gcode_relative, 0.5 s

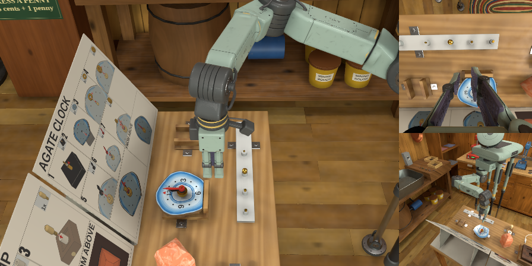R 598 367 90, 1 1 -100, -31 95 0, 23. Camera 347 964 899, 29 -62 -73, -93 -37 -5

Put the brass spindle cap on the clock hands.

G91 G1 X-48.6 Y-50.5 Z-25.0
